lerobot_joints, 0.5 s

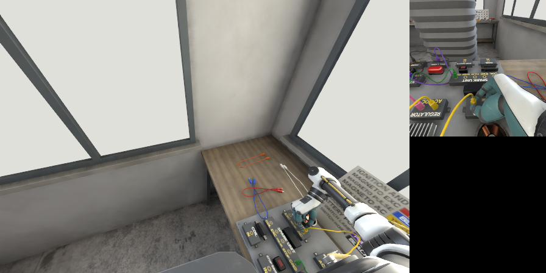R joints -5 58 69 99 -109 -79, 174 -497 57, -58 17 -80, 26 96 1, 0, tips 17 35 124, 17 55 125, 7 45 63, -10 43 56, -22 42 51. Torso joints 443. Base. Camera 83 -39 739, 75 -19 -63, -25 -97 -1
{"j1.pos": -4.8, "j2.pos": 58.3, "j3.pos": 69.1, "j4.pos": 99.0, "j5.pos": -108.7, "j6.pos": -79.2, "grip.pos": 0, "thumb_x.pos": 16.6, "thumb_y.pos": 35.2, "thumb_z.pos": 123.9, "index_x.pos": 16.8, "index_y.pos": 55.2, "index_z.pos": 124.9, "middle_x.pos": 6.8, "middle_y.pos": 45.2, "middle_z.pos": 63.1, "ring_x.pos": -10.0, "ring_y.pos": 43.1, "ring_z.pos": 55.5, "little_x.pos": -21.8, "little_y.pos": 41.7, "little_z.pos": 51.0, "t1.pos": 443.3, "forward.pos": 0.0, "left.pos": 0.0, "turn_left.pos": 0.0}

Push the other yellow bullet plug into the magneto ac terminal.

{"j1.pos": -5.2, "j2.pos": 57.9, "j3.pos": 69.0, "j4.pos": 98.5, "j5.pos": -108.1, "j6.pos": -79.6, "grip.pos": 0, "thumb_x.pos": 19.6, "thumb_y.pos": 68.3, "thumb_z.pos": 107.8, "index_x.pos": 23.0, "index_y.pos": 23.1, "index_z.pos": 106.1, "middle_x.pos": 6.7, "middle_y.pos": 45.2, "middle_z.pos": 63.1, "ring_x.pos": -10.2, "ring_y.pos": 43.4, "ring_z.pos": 55.3, "little_x.pos": -21.3, "little_y.pos": 41.1, "little_z.pos": 51.9, "t1.pos": 443.2, "forward.pos": -0.1, "left.pos": -0.2, "turn_left.pos": 0.0}
